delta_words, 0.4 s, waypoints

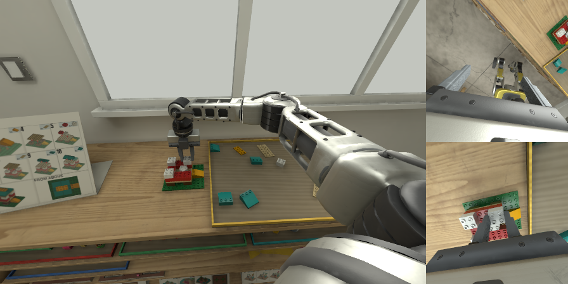R -104 381 436, 0 100 1, 100 0 8, 31. L -347 62 41, 0 100 0, 84 0 54, 110. Base. Head -33 35. Camera 460, 0 57 82, 100 0 0

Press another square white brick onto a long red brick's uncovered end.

R down 13 near 1 tipaway 0 close 30 L away 1 tipaway 0 B500500500
